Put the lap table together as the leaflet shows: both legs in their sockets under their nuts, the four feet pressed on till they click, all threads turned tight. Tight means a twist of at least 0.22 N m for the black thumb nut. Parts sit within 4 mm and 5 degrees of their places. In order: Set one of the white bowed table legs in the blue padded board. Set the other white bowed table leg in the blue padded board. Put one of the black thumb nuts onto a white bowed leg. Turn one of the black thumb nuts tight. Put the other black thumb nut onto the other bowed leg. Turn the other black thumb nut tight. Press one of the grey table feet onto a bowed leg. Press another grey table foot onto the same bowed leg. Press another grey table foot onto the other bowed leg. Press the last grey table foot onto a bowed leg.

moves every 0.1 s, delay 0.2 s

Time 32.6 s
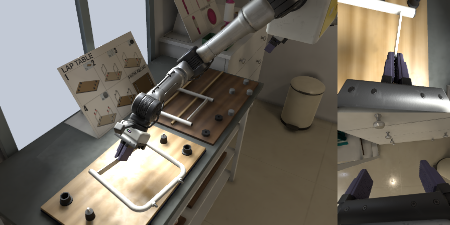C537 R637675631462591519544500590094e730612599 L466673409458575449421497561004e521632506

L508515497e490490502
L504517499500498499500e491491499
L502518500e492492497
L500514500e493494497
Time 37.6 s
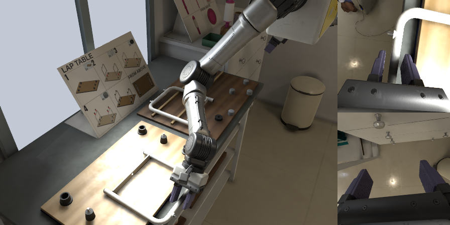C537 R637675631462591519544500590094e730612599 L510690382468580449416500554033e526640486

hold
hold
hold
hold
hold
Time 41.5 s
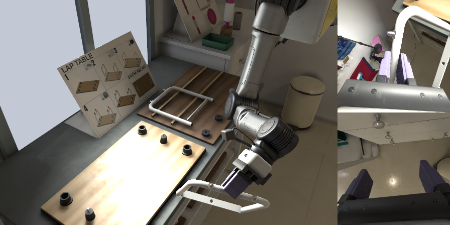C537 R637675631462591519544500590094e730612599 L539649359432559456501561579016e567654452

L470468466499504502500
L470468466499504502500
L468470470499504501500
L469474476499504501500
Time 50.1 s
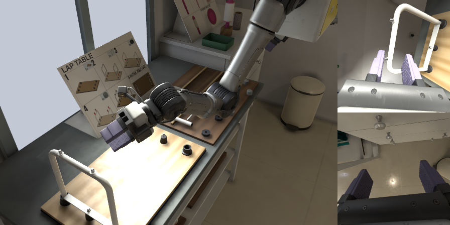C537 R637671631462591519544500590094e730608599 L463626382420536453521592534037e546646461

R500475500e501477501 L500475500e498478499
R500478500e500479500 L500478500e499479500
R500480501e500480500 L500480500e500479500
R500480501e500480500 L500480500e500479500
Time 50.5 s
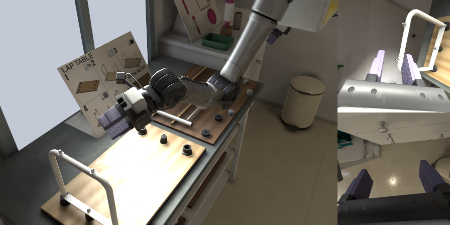C537 R637660631462591519544500590094e731599600 L463615382420536453521592534037e545637460

R500480500e500480500 L500480500e500480500
R500481500e500481500 L500481500e500480500
R500481500e500480500 L500481500e500480500
R500480500e500480500 L500480500e500479500
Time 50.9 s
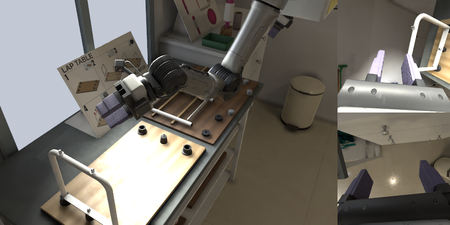C537 R637652631462591519544500590094e731590600 L463607382420536453521592534037e545628460

R500480500e500480500 L500480500e500479500
R500483500e499481499 L500483500e502480500
R500489500e499486499 L500489500e503484501
hold
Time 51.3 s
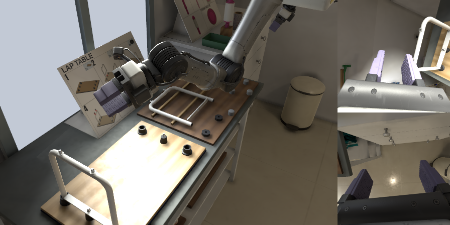C537 R637643631462591519544500590094e730581600 L463598382420536453521592534037e546619460

hold
hold
hold
hold
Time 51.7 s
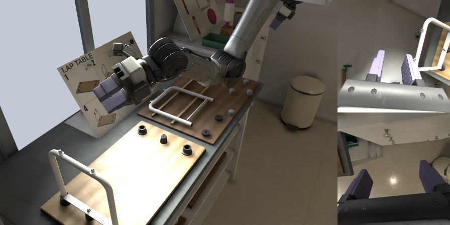C537 R637642631462591519544500590094e730580599 L463598382420536453521592534037e546618461

L499503507500503500500
L498507516499507501500
L498514529499513503500
L498520540499519504500
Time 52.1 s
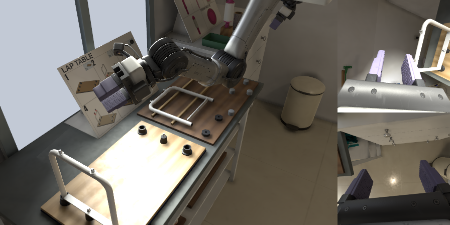C537 R637642631462591519544500590094e730580599 L463599385417535456522592532037e548619461

L497524548499522505500
L497525551499524506500
L497524552500525506500
L498525552501525506500
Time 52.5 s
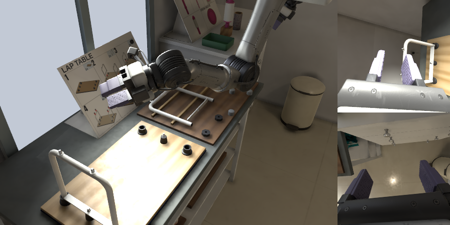C537 R637642631462591519544500590094e730580599 L461608404406528483524594523037e562623462

L499525553501525505500
L500525553503525504500
L503525553506525500500
L507526553509526495500
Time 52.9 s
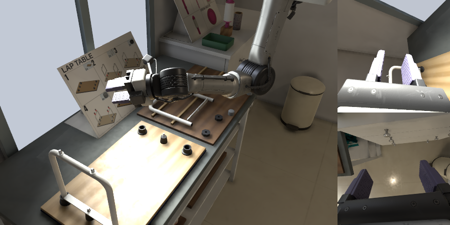C537 R637642631462591519544500590094e730580599 L459619427404521518524596516037e572625460

L511525553511526489500
L513525552511526484500
L514525552510525482500
L515526551508525481500
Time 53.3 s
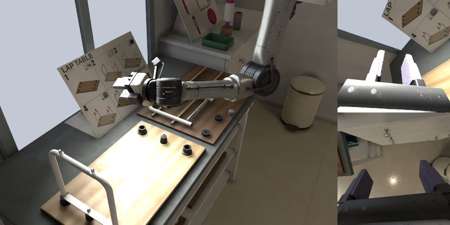C537 R637642631462591519544500590094e730580599 L463630449421528555543588518037e574624457

L517526550505524479500e486496495
L518526549502523478500
L519527548498521476500
L521527546494519476500
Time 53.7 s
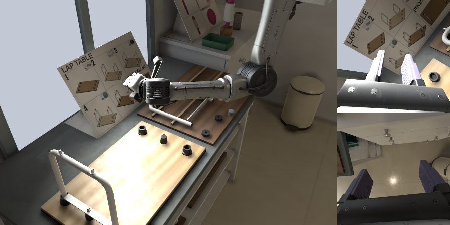C537 R637642631462591519544500590094e730580599 L469641471455540580571570506037e569623454

L522528544491517476500
R500500500 L523528543488515478500
L522528542486514480500
L522527542484513482500
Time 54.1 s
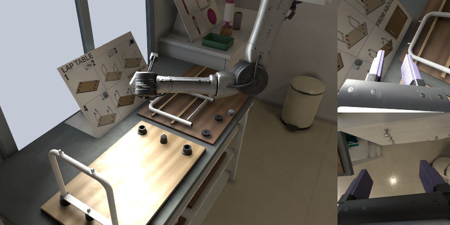C537 R637642631462591519544500590094e730580599 L477653491493558581589540480037e562621455

L521527541482512485500
L520526540482511489500
L517523535483509492500
L513518528486507495500
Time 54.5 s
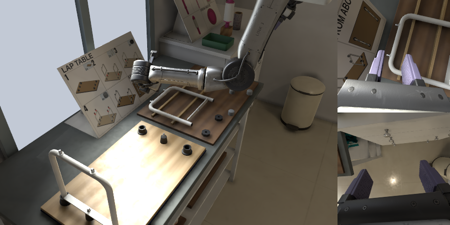C537 R637642631462591519544500590094e730580599 L486665509522574564590511457037e555621461

L507510516492504497500
L503503505
hold
hold
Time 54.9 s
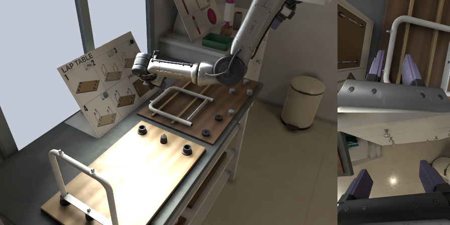C537 R637642631462591519544500590094e730580599 L489670517530580552587499451037e552621467

L500500501
Le495497490
Le489491478
Le484487473
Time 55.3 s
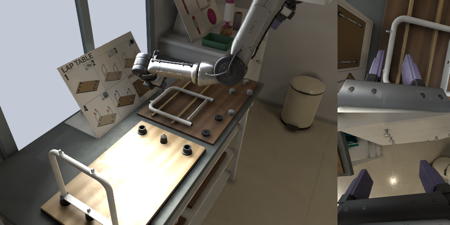C537 R637642631462591519544500590094e730580599 L490670518530580552587500451037e551621465

L499500499e483485473
L500500500500500500500e482484475
Le481483477
Le480482479
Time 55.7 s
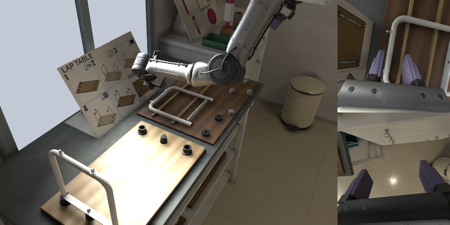C537 R637642631462591519544500590094e730580599 L489670517530580551587500450037e545615454

Le480481482
Le480480485
Le481481487
L499500499
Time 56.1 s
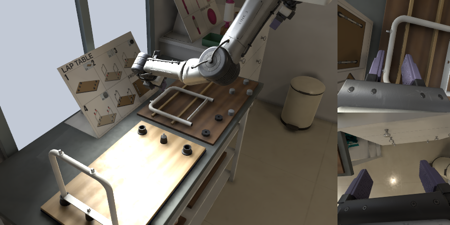C537 R637642631462591519544500590094e730580599 L489670517530580551587500450037e536606446

hold
hold
hold
hold
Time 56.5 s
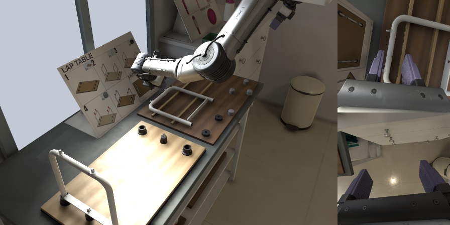C537 R637642631462591519544500590094e730580599 L489670517530580552587500450037e534604444

L501505503500500500497
L503511507500501500500
L504518512500502501500
L504524513
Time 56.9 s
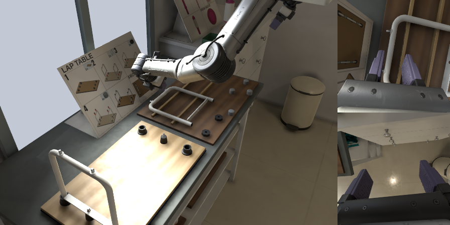C537 R637642631462591519544500590094e730580599 L490672518530580552587499450035e534605446

L504527511
L503525507
L502522503500501500500
L501518502
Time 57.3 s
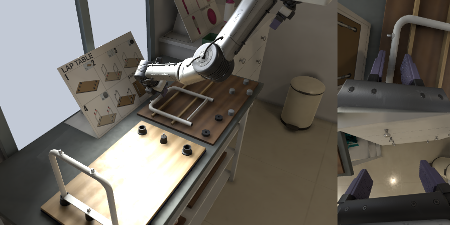C537 R637642631462591519544500590094e730580599 L491683523530580551586500449034e535609454

L501510501
L500503500
hold
L500500500500500500467
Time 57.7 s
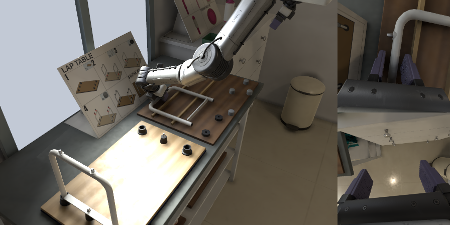C537 R637642631462591519544500590094e730580599 L491688524531580551586500448034e535611458

hold
hold
hold
hold
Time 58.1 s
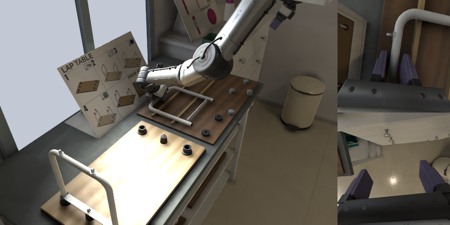C537 R637642631462591519544500590094e730580599 L492688524531580551585500448019e535611458

hold
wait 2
L501494499
L502486498
L503473497
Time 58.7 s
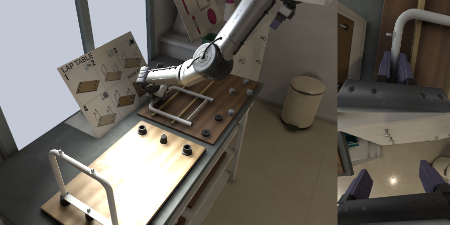C537 R637642631462591519544500590094e730580599 L492688524531580551586500448016e535611457

L504462496e497486472
L506455495e496482468
L509453493
L514451491500500500500
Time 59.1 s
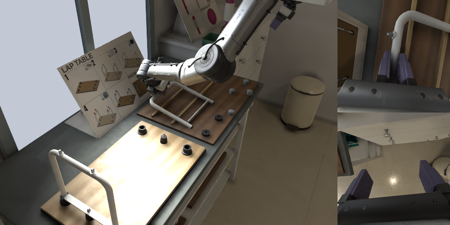C537 R637642631462591519544500590094e730580599 L493675522530581551586501448016e535605446

L517450489501500501500
L519453487504500505500
L520458487507500510500
L521462487511500516500
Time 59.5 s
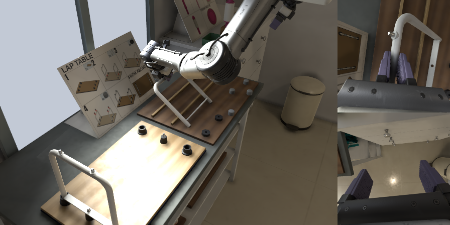C537 R637642631462591519544500590094e730580599 L500654519527581552586504449016e537596430

L520464487513500520500
L516462487513499520500
L510461487512497519500
L502467483509491515500
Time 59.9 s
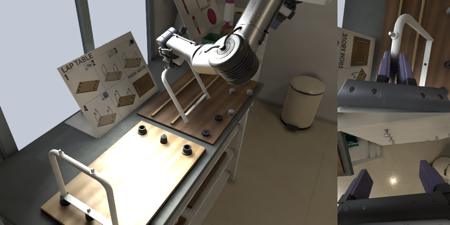C537 R637642631462591518544500590094e730580599 L509638513506576564581534452016e545583412

L494476478506485511500e537491478
L488483472504479507500
L485488467502475505500
L483491464501474504500
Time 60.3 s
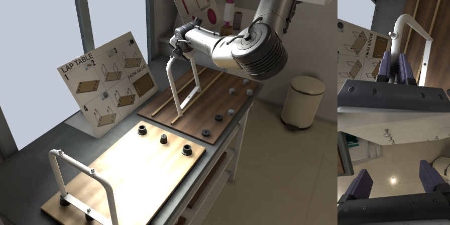C537 R637642631462591518544500590094e730580599 L509625505479567571578556470016e561578402

L483492463500473504500
L484494461500473504500
L484497458500473504500e549525516
L485499457500474504500e542523520
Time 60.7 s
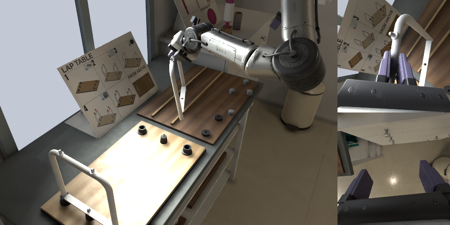C537 R637642631462591519544500590094e730580599 L502621489449564557579561501016e586588405

L485499457499473504500e538526526
L488500460499473504500e534529533
L490501464499473503500
L492502470498473503500
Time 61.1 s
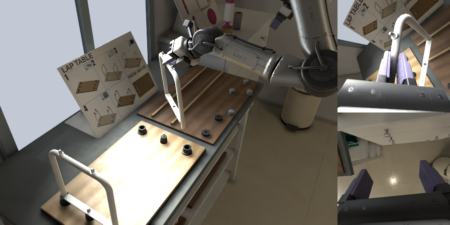C537 R637642631462591519544500590094e730580599 L497620470427561532569567530016e602598415

L494503476498474504500
L496504480498475503500e511532551
L498506482498477502500e506526547
L498509487499483502500
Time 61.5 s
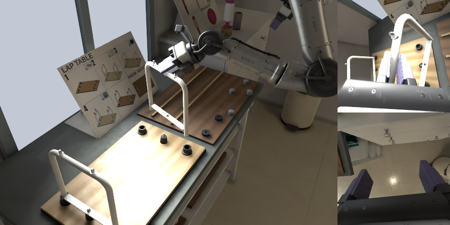C537 R637642631462591519544500590094e730580599 L494620457418557500549571550016e609612435

L498512494500490501500
L499509499
hold
hold
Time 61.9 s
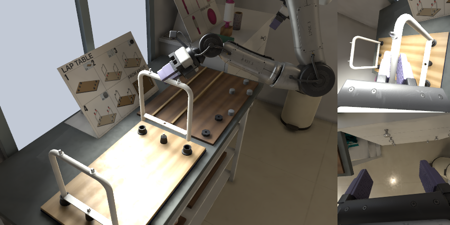C537 R637642631462591519544500590094e730580599 L494624452418554481535573558016e610617447

L500500501500500500500
hold
hold
L499502500
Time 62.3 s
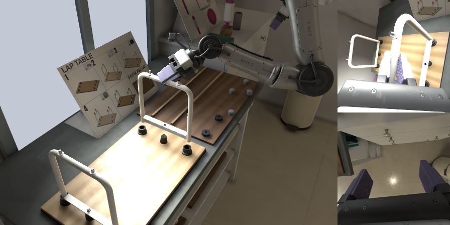C537 R637642631462591519544500590094e730580599 L494624452418555481535573558016e610617447

L499504501499500500500
L499505501498500501500
L500505501
L500505500
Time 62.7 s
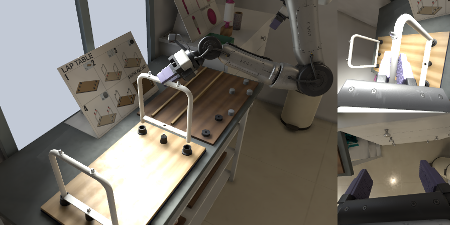C537 R637642631462591519544500590094e730580599 L494626452418554480535574557016e610618448

L499504500499500500500
L499504500
L499505501499500501500
L500505500
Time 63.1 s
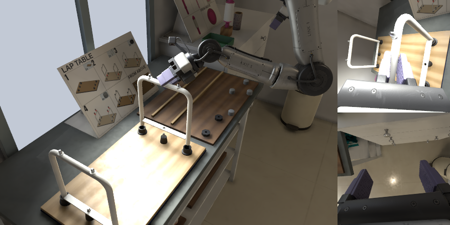C537 R637642631462591519544500590094e730580599 L493628452418553479535575556016e611618450

L500505500e501500500
L500504500e500499499
L500504500e501500500
L501505500e501500502
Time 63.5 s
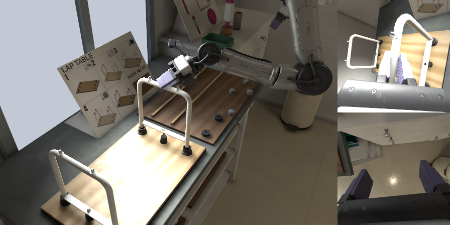C537 R637642631462591519544500590094e730580599 L493630453418553479534576556016e611618450

L501506500e501500502
L500505500e500500502
L499504500e500501501
L499504500e500501501
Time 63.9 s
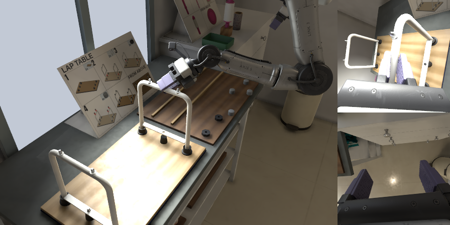C537 R637642631462591519544500590094e730580599 L493633453418553479534576556016e612619451

L500504500e500500502
L500504500e501500502
L500505500e501500502
L500504500e500500502
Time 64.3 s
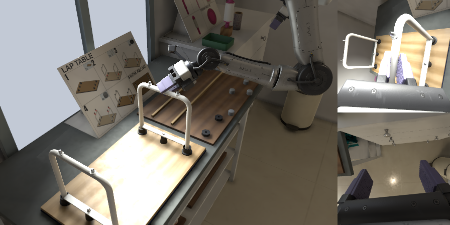C537 R637642631462591519544500590094e730580599 L493635453418553479534576556016e612619452

L500503500e500500502
Le500500501
L500499500
hold
